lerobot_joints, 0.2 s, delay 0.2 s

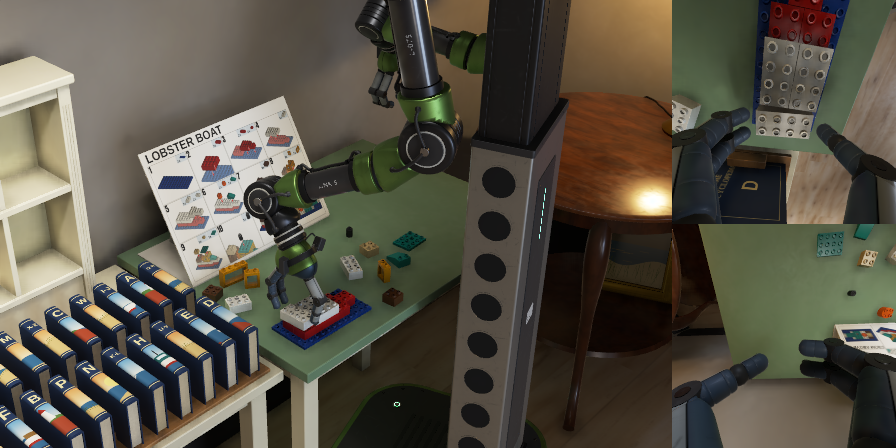R joints 4 -28 127 -41 -103 -88, 260 -305 995, 0 0 -100, 26 97 0, 30, tips 0 -24 130, 12 23 131, -12 23 131. L joints 10 -20 88 -17 -104 -24, 217 276 801, 0 0 -100, -96 27 0, 73, tips 0 45 145, 12 -45 147, -12 -45 146. Torso joints 811. Base. Camera -534 1718 1967, 36 -78 -51, -91 -42 1
{"right_j1.pos": 4.3, "right_j2.pos": -28.4, "right_j3.pos": 126.9, "right_j4.pos": -40.7, "right_j5.pos": -103.2, "right_j6.pos": -87.5, "right_grip.pos": 24, "right_thumb_x.pos": 0.0, "right_thumb_y.pos": -24.2, "right_thumb_z.pos": 129.5, "right_index_x.pos": 11.5, "right_index_y.pos": 22.6, "right_index_z.pos": 130.8, "right_middle_x.pos": -11.5, "right_middle_y.pos": 22.8, "right_middle_z.pos": 130.6, "left_j1.pos": 9.9, "left_j2.pos": -20.3, "left_j3.pos": 88.2, "left_j4.pos": -16.8, "left_j5.pos": -104.4, "left_j6.pos": -24.4, "left_grip.pos": 58, "left_thumb_x.pos": 0.0, "left_thumb_y.pos": 45.1, "left_thumb_z.pos": 145.0, "left_index_x.pos": 11.5, "left_index_y.pos": -45.0, "left_index_z.pos": 146.6, "left_middle_x.pos": -11.5, "left_middle_y.pos": -44.6, "left_middle_z.pos": 146.4, "t1.pos": 810.9, "forward.pos": 0.0, "left.pos": 0.0, "turn_left.pos": 0.0}

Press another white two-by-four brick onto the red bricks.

{"right_j1.pos": 4.3, "right_j2.pos": -28.4, "right_j3.pos": 126.9, "right_j4.pos": -40.7, "right_j5.pos": -103.2, "right_j6.pos": -87.5, "right_grip.pos": 24, "right_thumb_x.pos": 0.0, "right_thumb_y.pos": -24.2, "right_thumb_z.pos": 129.5, "right_index_x.pos": 11.5, "right_index_y.pos": 22.5, "right_index_z.pos": 131.1, "right_middle_x.pos": -11.5, "right_middle_y.pos": 22.6, "right_middle_z.pos": 130.5, "left_j1.pos": 9.9, "left_j2.pos": -19.6, "left_j3.pos": 86.1, "left_j4.pos": -16.7, "left_j5.pos": -103.0, "left_j6.pos": -24.0, "left_grip.pos": 58, "left_thumb_x.pos": 0.0, "left_thumb_y.pos": 45.0, "left_thumb_z.pos": 144.7, "left_index_x.pos": 11.5, "left_index_y.pos": -45.4, "left_index_z.pos": 146.6, "left_middle_x.pos": -11.5, "left_middle_y.pos": -44.0, "left_middle_z.pos": 146.2, "t1.pos": 810.9, "forward.pos": 0.1, "left.pos": 0.0, "turn_left.pos": 0.0}
